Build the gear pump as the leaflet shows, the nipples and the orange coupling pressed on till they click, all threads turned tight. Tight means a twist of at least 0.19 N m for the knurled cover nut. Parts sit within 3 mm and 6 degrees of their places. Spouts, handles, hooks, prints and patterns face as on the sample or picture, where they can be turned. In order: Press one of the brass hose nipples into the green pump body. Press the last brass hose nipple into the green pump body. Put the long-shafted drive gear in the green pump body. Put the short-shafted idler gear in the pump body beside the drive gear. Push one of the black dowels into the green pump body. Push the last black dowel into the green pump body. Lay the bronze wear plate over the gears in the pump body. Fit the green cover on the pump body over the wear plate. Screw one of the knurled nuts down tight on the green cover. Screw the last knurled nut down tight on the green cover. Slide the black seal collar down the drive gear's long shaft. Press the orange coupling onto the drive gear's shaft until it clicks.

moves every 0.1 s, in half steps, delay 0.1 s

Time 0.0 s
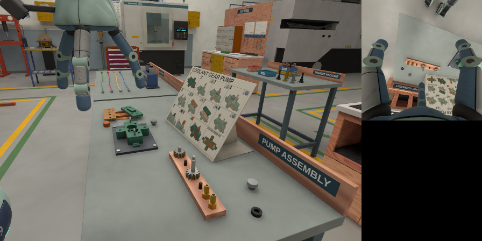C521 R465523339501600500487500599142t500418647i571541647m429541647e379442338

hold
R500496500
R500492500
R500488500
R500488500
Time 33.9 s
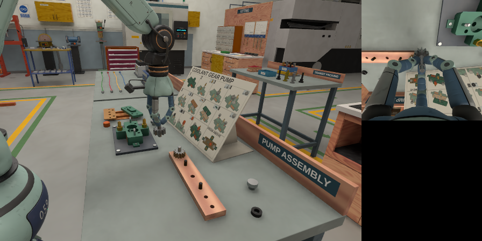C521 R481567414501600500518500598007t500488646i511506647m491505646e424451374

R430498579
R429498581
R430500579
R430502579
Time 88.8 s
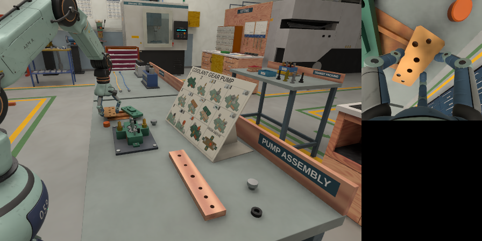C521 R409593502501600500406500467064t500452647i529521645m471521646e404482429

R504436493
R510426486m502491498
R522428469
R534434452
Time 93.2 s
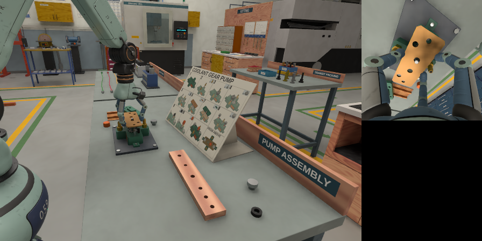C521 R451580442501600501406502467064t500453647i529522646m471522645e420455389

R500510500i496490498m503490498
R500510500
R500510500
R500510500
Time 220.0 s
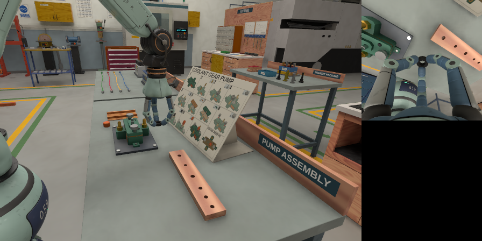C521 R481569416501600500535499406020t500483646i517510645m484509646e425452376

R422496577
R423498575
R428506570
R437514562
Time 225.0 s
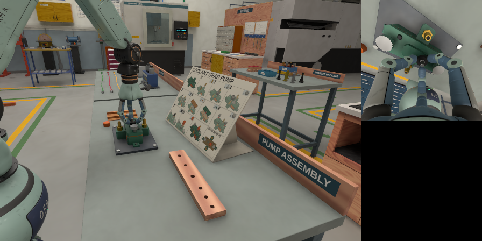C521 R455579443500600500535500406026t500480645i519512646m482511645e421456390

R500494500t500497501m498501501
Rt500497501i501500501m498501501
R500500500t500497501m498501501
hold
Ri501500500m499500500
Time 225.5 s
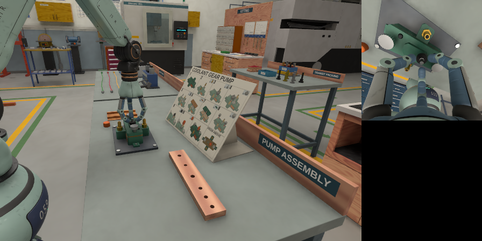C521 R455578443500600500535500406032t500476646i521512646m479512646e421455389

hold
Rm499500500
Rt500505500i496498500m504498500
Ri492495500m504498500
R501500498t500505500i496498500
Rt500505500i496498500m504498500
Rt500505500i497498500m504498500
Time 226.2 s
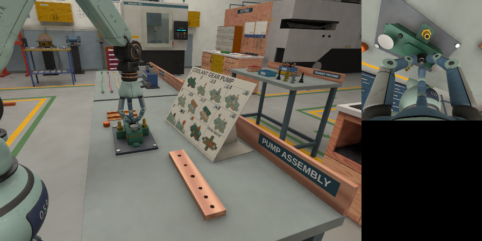C521 R455578443500600500535500406022t500481647i516509647m483510646e421455389

Rm504498500
Rt500503499i496498498m504498498
Rt500508496i489494494m511494494
Rt500500501i499500500m501499500
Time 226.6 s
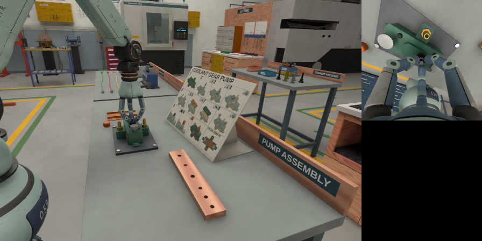C521 R455578443500600500535500406014t500486646i513507646m487508646e421455389

Rt500498501i502501502
Rt500501500i501500501m498501502
Rt500506497i493496497m505497497
Rt500499500i501501500m499501501
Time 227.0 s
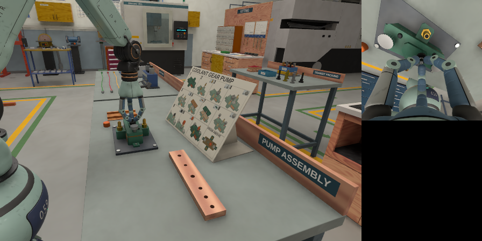C521 R455578443500600500535500406011t500486646i511506646m489507646e421455389

hold
R500502500t500497501i504502501m496502502
R500508500i502501501m498501501
R500512500
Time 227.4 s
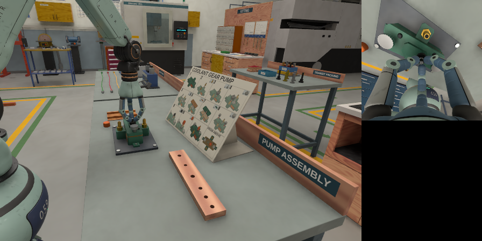C521 R455579443500600500535500406013t500485646i512507646m488507646e421456390

R500514500
R500516500
R500520500
R500524500t500500501
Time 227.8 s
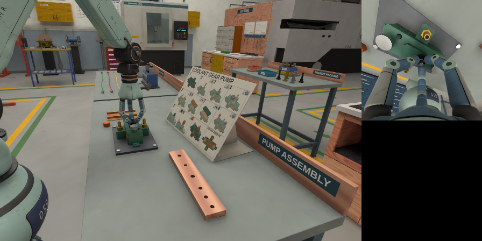C521 R455580443500600501535501406013t500486646i512508646m487508646e422456390

Rt500499501m501499500
R500524500498500501500t500503499i496497498m505497497
Rt500506497i492494496m510494495
Rt500508496i489492494m513492493
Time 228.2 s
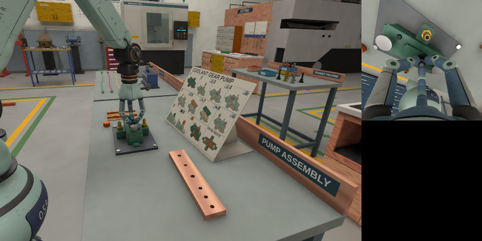C521 R455580443500600501535501406013t500486646i512508645m487508646e422456390

R498520499t500508496i487492493m514491492
R498512499t500504498i492495496m508495495
R498502499t500495501i502500500m498501500
R498494499t500489502i509504502m491505501
R500486500t500487502i510505502m490506502
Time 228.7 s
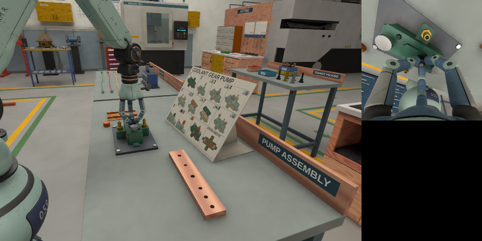C521 R455580443500600500535500406012t500487645i512507645m488507645e422456390

R500486500
Rt500496500
R500500500m499501500
Rt500501500
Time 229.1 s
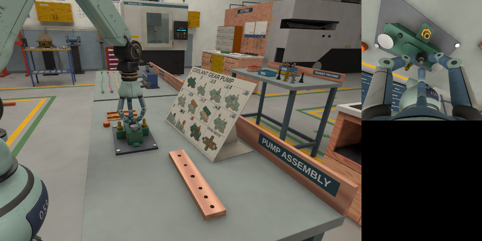C521 R455578443500600500535500406034t500474646i522512647m478512647e421455389

hold
hold
R500488500t500494500i505503500m495503500
R498474501
R483456514500494500500
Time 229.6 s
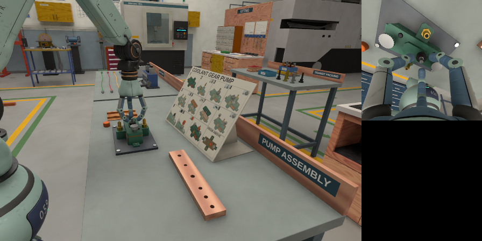C521 R454575443500600500535500406041t500471647i525514647m476514647e420454388

R466450529500488500500
R444470548500480500500
R427496561500476500500
R419508567500472500500
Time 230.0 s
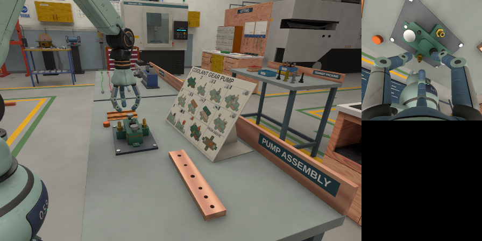C521 R443569452500600500547500412045t500469647i527515647m474515647e415453390

R419508567500472500500
R419510567499472502500
R421516566501472502500
R426534563502474501500
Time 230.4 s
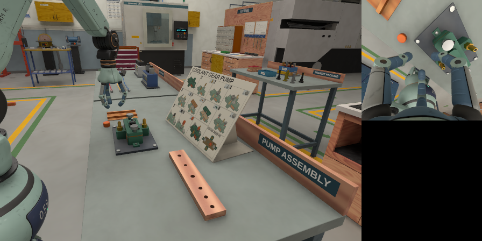C521 R428571465500600499563499422045t500469647i527515647m474515647e411456397

R438554552502480501500
R458574535501486502500
R480578517502492501500
R494562505
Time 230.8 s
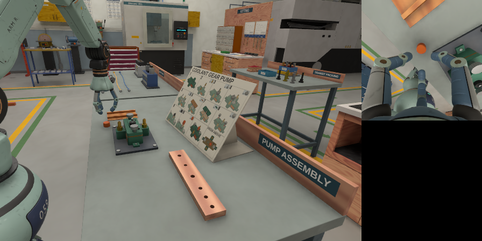C521 R416586475500600500573500432045t500469647i527515647m474515647e408465411

R500538500
R501518498
R500506500
hold
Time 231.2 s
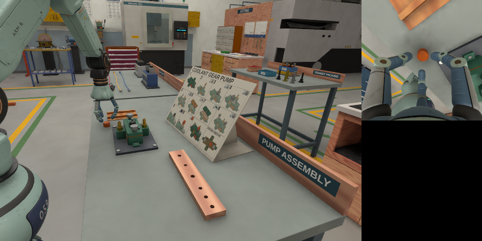C521 R416591475500600500573500432045t500469647i527515647m474515647e409467414

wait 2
R504512501
R506526502
R504532501
R502528501
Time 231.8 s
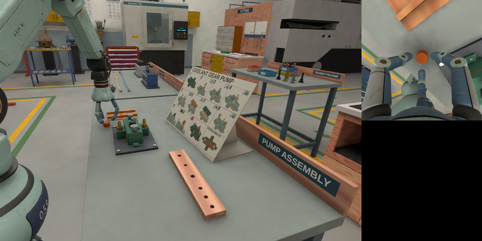C521 R416595476500600500573500432045t500469647i527515647m474515647e410469416

R500518500
hold
R499500502500500500500
hold
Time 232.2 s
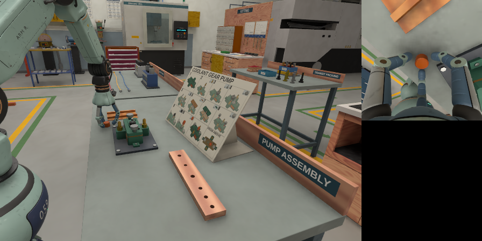C521 R416598476500600500573500432045t500469647i527515647m474515647e410471418

R500500500
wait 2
Rt500505500i495497500m505497500
R501500498
Rt500505500i495497500
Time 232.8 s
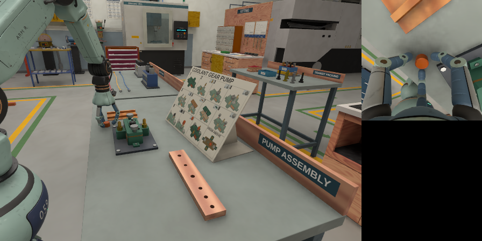C521 R416598476500600500573500432041t500471647i525514647m475514647e410471418

Rt500505500i495497500m505497500
Rt500505500i495497500m505497500
Rt500505500i495497500m505497500
Rt500505500i495497500m505497500
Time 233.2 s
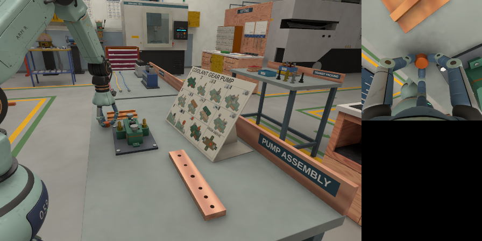C521 R417598475500600500573500432029t500477647i519511647m481511647e410470417

Rt500502499i496498498m503498498
Rt500507497i490494495m509495495
Rt500511494i484491491m515491491
Rt500513494i483490491m517490491
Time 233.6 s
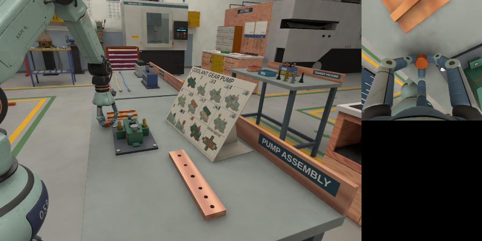C521 R417598475500600500573500432025t500479646i518510647m483510646e410470417

Rm516491492
hold
hold
R500486500
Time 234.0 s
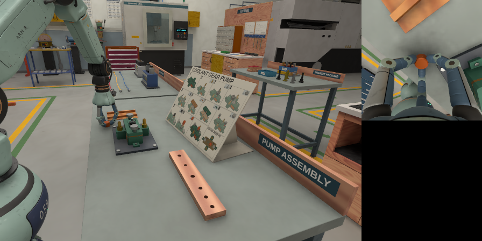C521 R417598475500600500573500432024t500479646i517510647m483510646e410470417

R500468500
R501442498
R504422495
R517408486499506502500
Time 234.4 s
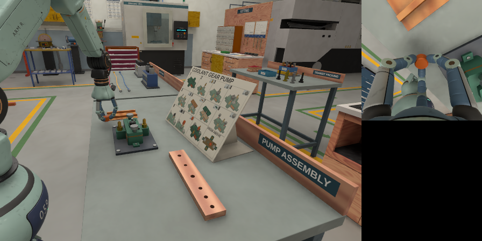C521 R417586475500600500573500432024t500479646i517510647m483510646e409465411

R531408474499512502500
R553426456498520499500
R568452441498524499500
R579472432498528499500
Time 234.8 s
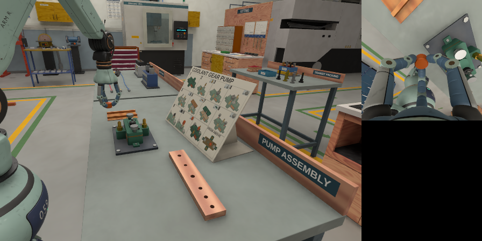C521 R425571468500600500565500424024t500479646i517510647m483510646e410458401

R582484429500530500500
R582490431500530500500
R579494432498528499500
R574502437498526499500
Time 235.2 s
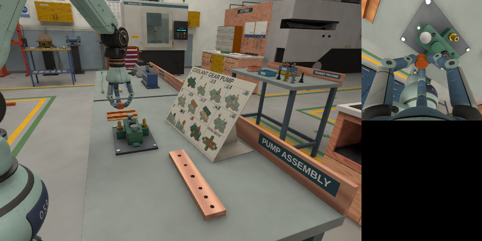C521 R445568451499600500545501411024t500479646i517510647m483510646e415453388

R564508447498522499500
R540516466499514498500
R517522486499506498500
R505516497
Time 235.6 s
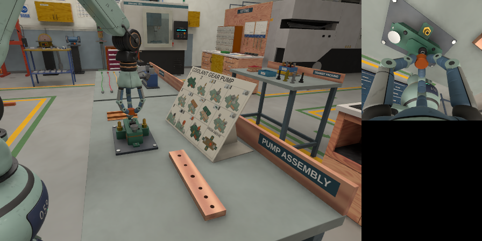C521 R454571443500600500534500406024t500479646i517510647m483510646e419453386

hold
hold
R500500500
R500500500500502500500
hold
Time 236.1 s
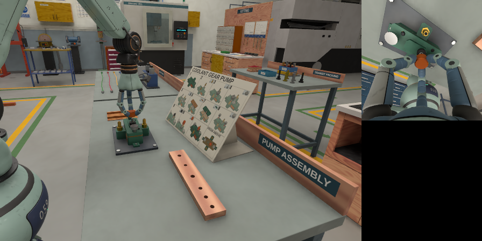C521 R455572443500600500534500406024t500479646i517510647m483510646e419453386

hold
R500502500
R500506500
R500508500m515490492
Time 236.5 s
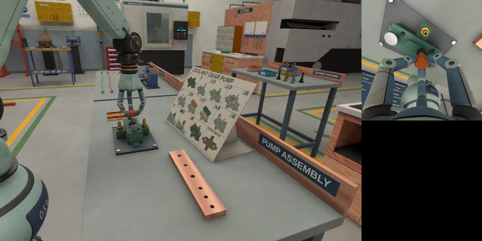C521 R455572443500600500534500406024t500479646i517510647m483510646e419453386

R502508501
R502508501
R500510500
R500512500
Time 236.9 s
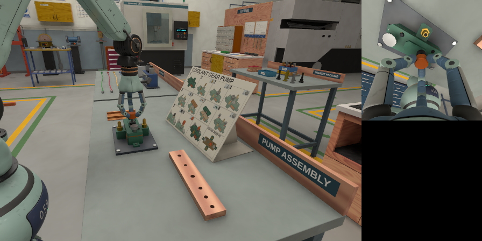C521 R455574443500600500534500406024t500479646i517510647m483510646e420454387

R500512500
R500510500
R500498500
hold
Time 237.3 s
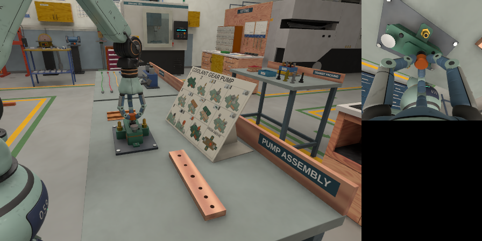C521 R455575443500600500534500406024t500479646i517510646m483509646e420454388

hold
R500502500
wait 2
R500502500t500518492i478487487m521488488
R500506500t500527484i468481475m532481476
R500510500t500531481i464479470m536479471
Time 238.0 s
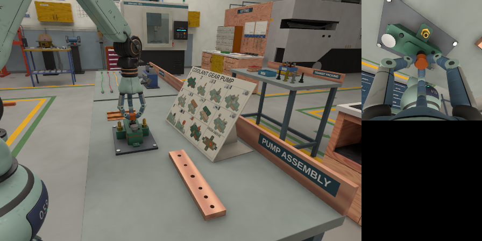C521 R455575443500600500534500406024t500479646i517510646m483510646e420454388

R500514500i464479470
R501516498i465479471
R501516498t500529482
R500518500
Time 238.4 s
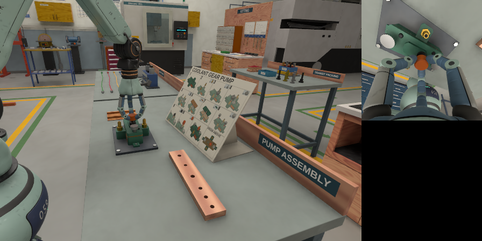C521 R455577443500600500534500406022t500481645i515509645m483509646e421455389

R500518500
R500522500
R501524498
R501528498
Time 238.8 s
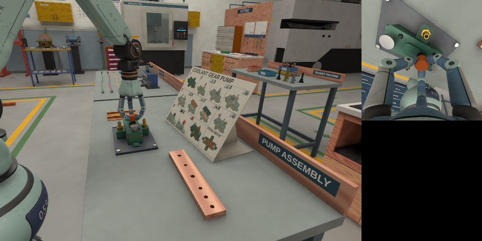C521 R455577443500600500534500406022t500481645i515510645m483509645e421455389

R501530498
R500530500
hold
hold
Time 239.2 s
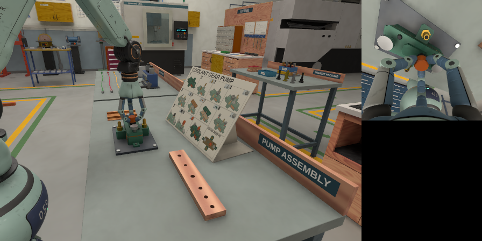C521 R455579443500600500534500406022t500481645i515509645m483509645e421456390

R501514498t500519490i476485484m526486484
R501504498t500505498i493496497m507496497
R500504500t500499500i501501500m499501500
Rt500497500i502502500m497502500
Rt500495500i505503500m495503500
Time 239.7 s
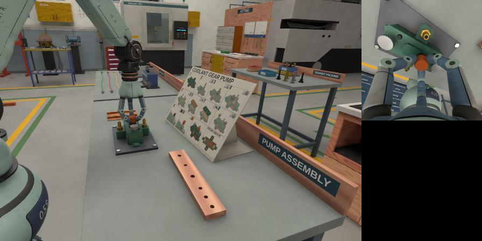C521 R455578443500600500534500406026t500479645i517510645m481510646e421456390

Rt500493501i507504501m495504501
Ri507503501m495503501
Rt500497501i504502501m498502501
R500494500t500495501i506503501m495503501
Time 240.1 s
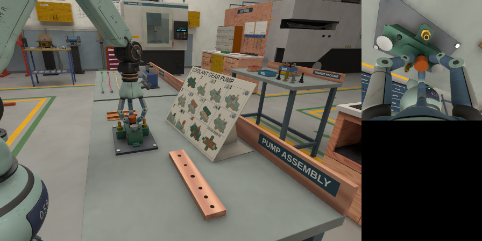C521 R455579443500600500534500406039t500472646i523514646m476514646e421456390

R500486500m496503500
R500470500t500496500
R498450499t500498500
R498436499
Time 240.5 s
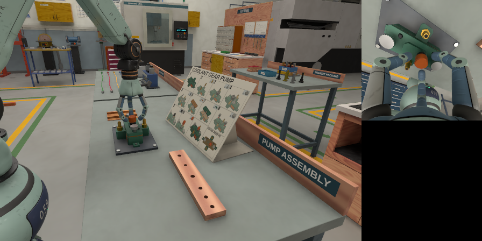C521 R455574443500600500534500406048t500468646i528516647m472516647e419453387

R500432500
R500446500
R500464500
R500480500
